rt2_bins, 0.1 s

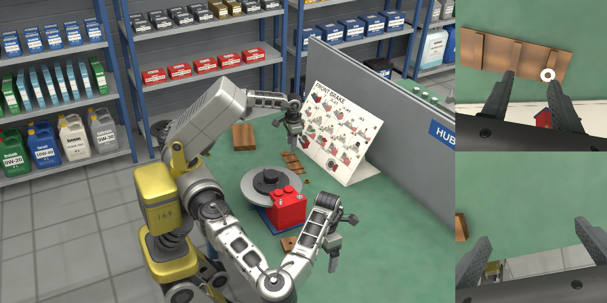R 329 -361 133, 0 -1 -100, -1 -100 1, 100. L 580 256 80, 0 -1 -100, 19 98 -1, 40. Base. Camera -223 -1075 1149, 29 76 -58, 92 -39 -5

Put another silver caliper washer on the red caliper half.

0 128 128 128 128 128 128 24 131 134 126 128 128 128 162 128 128 128
